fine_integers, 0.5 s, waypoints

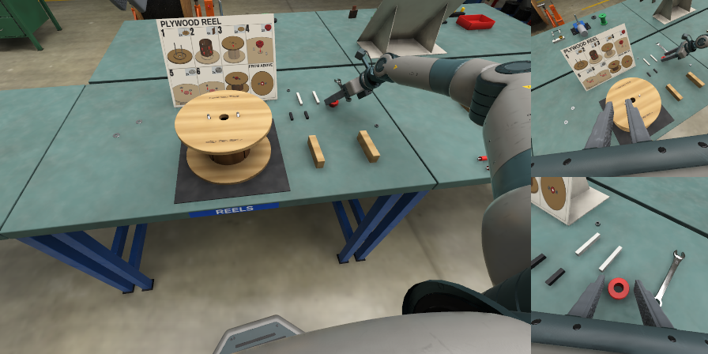R 855 -498 892, 61 23 -76, 35 -94 0, 58. L 609 68 1327, 56 -34 -76, -50 -86 1, 24. Base. Camera 129 -21 1449, 59 -16 -79, -26 -97 0
85507,-49766,89237,-27871,-5000,-10354,5791,60933,6791,132698,26828,-7231,9970,2391,0,0,0

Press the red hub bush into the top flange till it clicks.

85671,-49728,88926,-27892,-4994,-10454,1791,60937,6801,132702,26814,-7235,10018,2391,-21,-9,0
